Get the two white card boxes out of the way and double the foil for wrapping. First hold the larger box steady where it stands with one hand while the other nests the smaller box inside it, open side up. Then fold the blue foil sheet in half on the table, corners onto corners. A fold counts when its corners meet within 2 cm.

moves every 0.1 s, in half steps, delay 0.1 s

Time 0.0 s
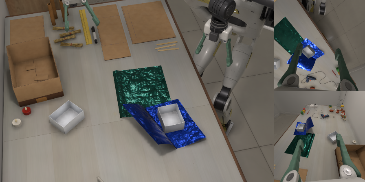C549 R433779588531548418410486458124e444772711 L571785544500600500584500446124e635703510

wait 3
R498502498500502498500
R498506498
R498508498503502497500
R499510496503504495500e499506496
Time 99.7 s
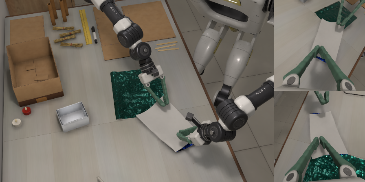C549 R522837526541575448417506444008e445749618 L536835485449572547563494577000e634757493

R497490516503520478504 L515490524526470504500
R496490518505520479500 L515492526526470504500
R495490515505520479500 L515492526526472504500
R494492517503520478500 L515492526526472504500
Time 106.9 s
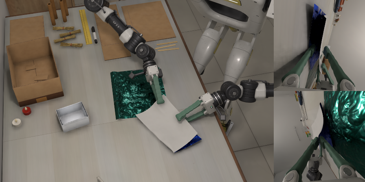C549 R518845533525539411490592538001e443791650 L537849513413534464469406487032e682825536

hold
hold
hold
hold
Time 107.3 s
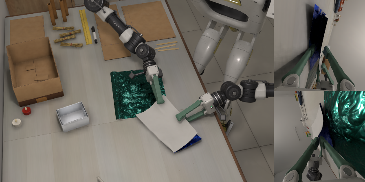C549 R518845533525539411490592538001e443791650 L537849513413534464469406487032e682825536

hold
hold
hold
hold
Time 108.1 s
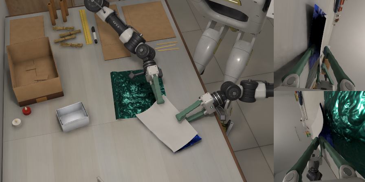C549 R518845533525539411490592538001e443791650 L537849513413534464469406487032e682825536

hold
hold
hold
hold
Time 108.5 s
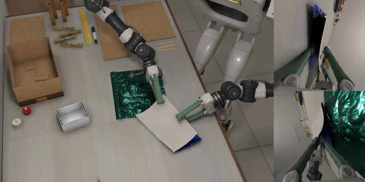C549 R518845533525539411490592538001e443791650 L537849513413534464469406487032e682825536

hold
hold
hold
hold
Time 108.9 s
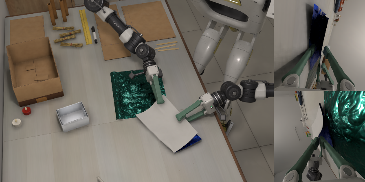C549 R518845533525539411490592538001e443791650 L537849513413534464469406487032e682825536

hold
hold
hold
hold
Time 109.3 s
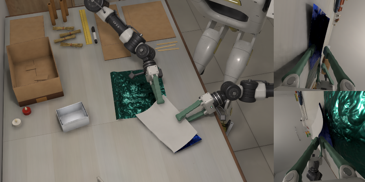C549 R518845533525539411490592538001e443791650 L537849513413534464469406487032e682825536

hold
hold
hold
hold
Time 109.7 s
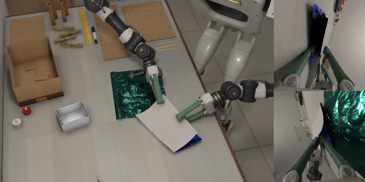C549 R518845533525539411490592538001e443791650 L537849513413534464469406487032e682825536

hold
hold
hold
hold
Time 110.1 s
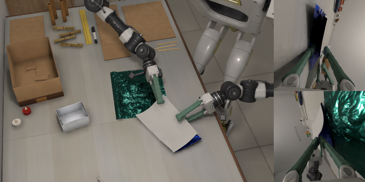C549 R518846533525539411490592538001e443791650 L537849513413534464469406487032e682825536

hold
hold
hold
hold
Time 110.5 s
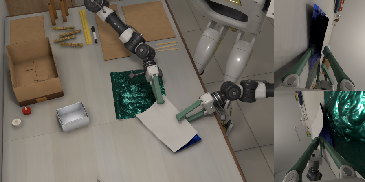C549 R518845533525539411490592538001e443791650 L537849513413534464469406487032e682825536

hold
hold
hold
hold
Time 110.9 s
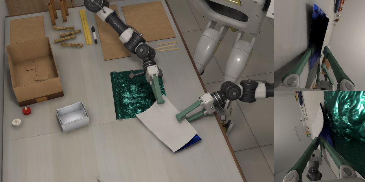C549 R518845533525539411490592538001e443791650 L537849513413534464469406487032e682825536

hold
hold
hold
hold
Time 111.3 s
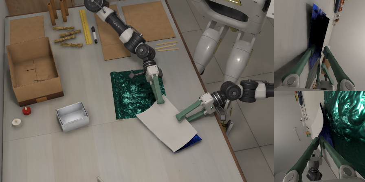C549 R518845533525539411490592538001e443791650 L537849513413534464469406487032e682825536

hold
hold
hold
hold
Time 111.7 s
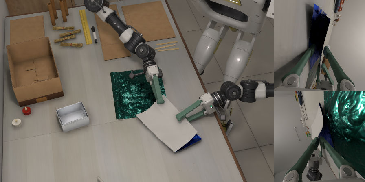C549 R518845533525539411490592538001e443791650 L537849513413534464469406487032e682825536

hold
hold
hold
hold
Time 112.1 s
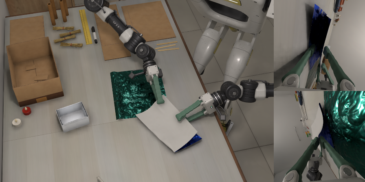C549 R518845533525539411490592538001e443791650 L537849513413534464469406487032e682825536

hold
hold
hold
hold
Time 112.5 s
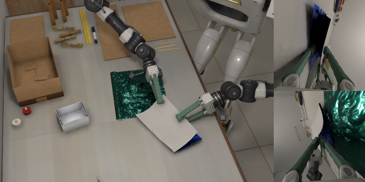C549 R518845533525539411490592538001e443791650 L537849513413534464469406487032e682825536

hold
hold
hold
hold
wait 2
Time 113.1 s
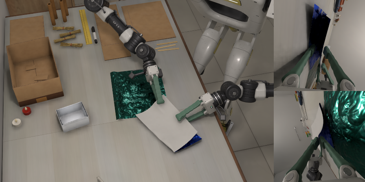C549 R518845533525539411490592538001e443791650 L537849513413534464469406487032e682825536

hold
hold
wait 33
R506504501500502500500
R513510505500504500500
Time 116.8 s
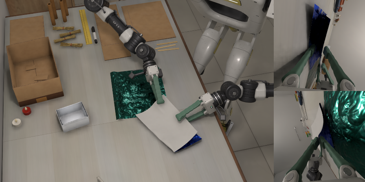C549 R518845533525539411490592538001e443791650 L537849513413534464469406487032e682825536

R517512506500504500500
R517510506500504500500
R516510503500506500500
R516512503500506500500
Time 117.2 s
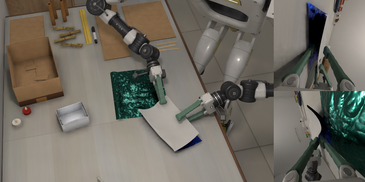C549 R522848535522539411491592538001e445795650 L537849513413534464469406487032e682825536

R515512505
R515510505500504500500
R509508504
hold
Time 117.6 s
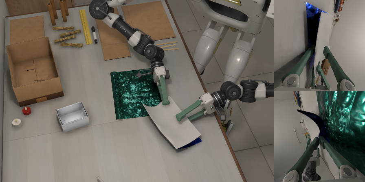C549 R525850536519539410492592539001e448800649 L537849513413534464469406487032e682825536

R500500500
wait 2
R500506498e499498496
R500512498e501500494
R500516498e502504498
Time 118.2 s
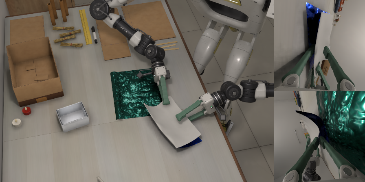C549 R525851536518539410492592539001e448801648 L537849513413534464469406487032e682825536

R502514500e502506500
R500510500
R500504500 L500502500
L500496500
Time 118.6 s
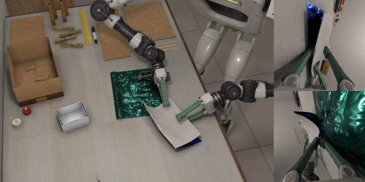C549 R525853536519539410492592538001e449802648 L537849513413534464469406487032e682825536

L502488500
L517486506
L533492516e532486503
L550496523e547484510
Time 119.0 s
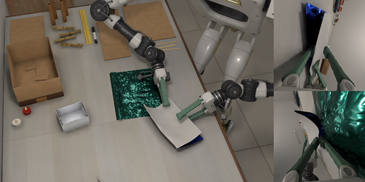C549 R525853536519539410492592538001e449802648 L538848513413534464468406487033e684825535

L557494527500500500497e555480512
L561484530500504498500
L555474529499508496491
L532462521500516490500
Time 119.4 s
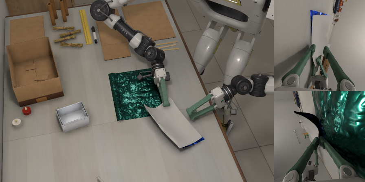C549 R525853536519539410492592538001e449802648 L550846519413535465467406487030e695819537

L504452511502524484495
L485456501502526482500
L476466497502526480500
L466478495502528480494
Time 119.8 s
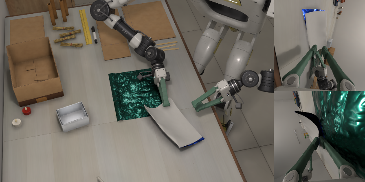C549 R525853536519539410492592538001e449802648 L553837522413543477457410493019e698806525

L456490488503530478500
L446498486503530478496
L440502485503530476500
L438506486503530476500
